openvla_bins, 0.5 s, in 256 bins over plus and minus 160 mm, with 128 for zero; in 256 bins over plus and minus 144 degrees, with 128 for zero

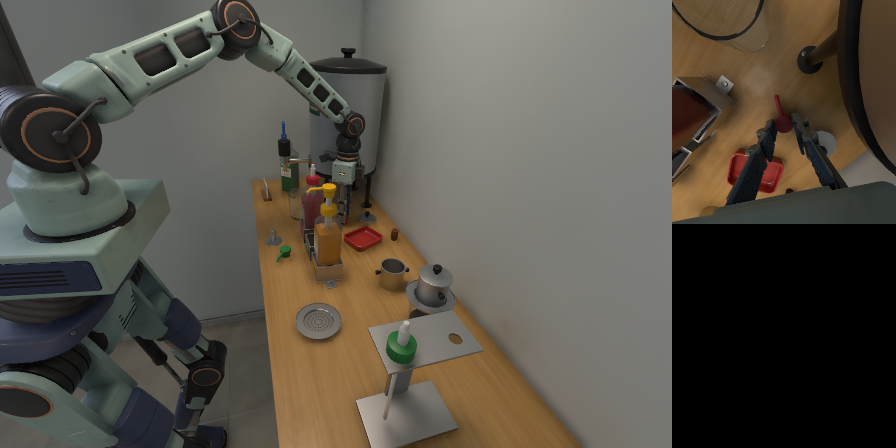R 26 -33 975, -4 86 52, 32 -48 82, 29. Base. Camera 510, 4 -86 -52

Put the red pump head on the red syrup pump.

128 120 123 128 128 128 29 128 128 128
